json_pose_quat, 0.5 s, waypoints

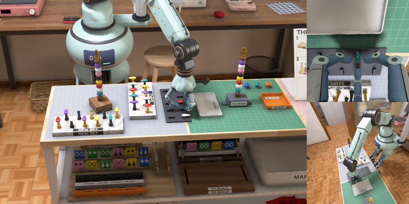R 509 338 25, 0 -1 -100, 86 -51 0, 32, tips 0 -24 132, 21 12 132, -20 12 133. Base. Camera 1926 93 965, -84 8 -54, 8 100 1
{"arm": {"position": [0.509, 0.338, 0.025], "rotation": [0.005, 0.868, 0.496, -0.004], "gripper": 0.032, "thumb": [0.000, -0.024, 0.132], "index": [0.021, 0.012, 0.132], "middle": [-0.020, 0.012, 0.133]}, "base": [0.000, 0.000, 0.000]}

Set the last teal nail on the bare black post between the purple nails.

{"arm": {"position": [0.509, 0.338, 0.015], "rotation": [0.002, 0.866, 0.501, -0.007], "gripper": 0.022, "thumb": [0.000, -0.018, 0.132], "index": [0.017, 0.010, 0.132], "middle": [-0.016, 0.010, 0.133]}}
